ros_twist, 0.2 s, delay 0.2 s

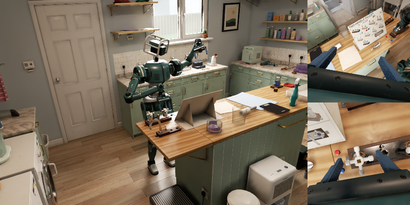R 406 -144 990, 37 -1 -93, -3 -100 0, 86. L 205 431 1379, 73 -37 -57, -63 -69 -36, 110. Base. Camera 1987 -1058 1811, -83 42 -38, 47 88 -6

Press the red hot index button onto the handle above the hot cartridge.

right_twist: {linear: {x: 0.001, y: 0.002, z: 0.081}, angular: {x: 0.00, y: 0.00, z: -0.02}}
right_gripper: {position: 0.086}
left_twist: {linear: {x: 0.000, y: 0.000, z: 0.000}, angular: {x: 0.00, y: 0.00, z: 0.00}}
left_gripper: {position: 0.110}
cmd_vel: {linear: {x: 0.000, y: 0.000}, angular: {z: 0.00}}
